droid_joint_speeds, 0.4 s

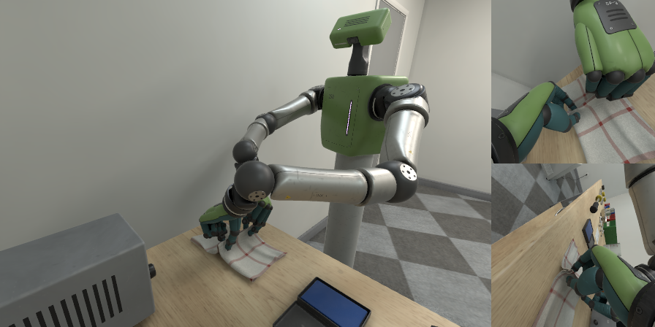R joints 72 -12 -84 47 94 -44 -79, 589 273 931, 48 23 -85, -45 89 -2, 0, tips 16 39 123, 16 55 124, 7 45 62, -10 43 56, -22 42 51. L joints 56 36 -36 58 79 -79 -58, 661 312 932, 0 3 -100, -46 89 3, 0, tips 16 -39 123, 16 -54 124, 7 -45 63, -10 -43 56, -22 -42 51. Camera 770 772 1295, -31 -90 -32, -95 33 0

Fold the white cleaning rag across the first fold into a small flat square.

[0.04, 0.01, -0.03, 0.03, 0.03, 0.01, 0.03, 1.00, 0.000, -0.005, 0.003, -0.001, 0.006, 0.003, 0.000, -0.003, 0.004, 0.000, -0.003, 0.004, 0.000, 0.000, 0.000, 0.01, 0.01, 0.00, 0.02, 0.00, -0.02, 0.02, 1.00, 0.002, -0.003, 0.000, 0.002, 0.002, 0.001, 0.000, 0.000, 0.000, 0.000, 0.000, 0.000, 0.000, 0.000, 0.000]
